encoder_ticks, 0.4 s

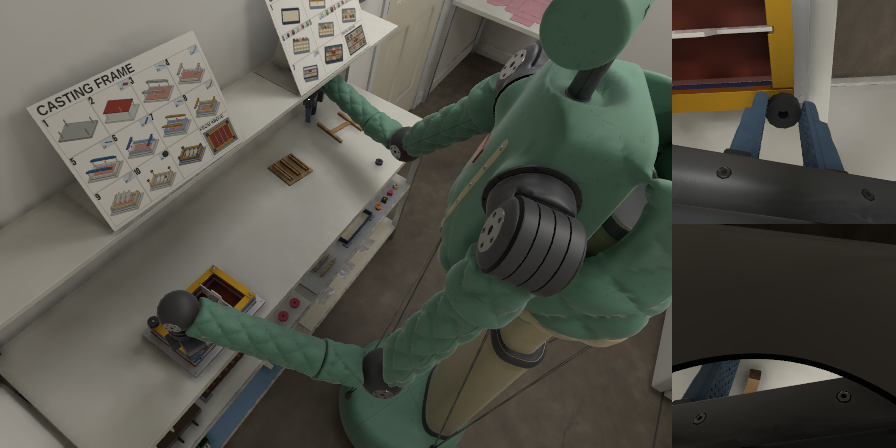R joints 24 22 27 64 7 -94 -35, 725 -736 838, 0 0 -100, 3 -100 0, 77. L joints 9 4 10 103 3 -112 47, 666 366 908, -1 -1 -100, -84 55 0, 29. Torso joints 942. Base. Camera 308 741 2027, 10 -62 -78, -95 -29 12
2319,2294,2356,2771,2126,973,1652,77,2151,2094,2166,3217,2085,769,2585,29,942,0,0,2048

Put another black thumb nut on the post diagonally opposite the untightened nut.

2318,2294,2355,2773,2125,974,1653,37,2151,2096,2165,3217,2082,772,2585,0,942,0,0,2048
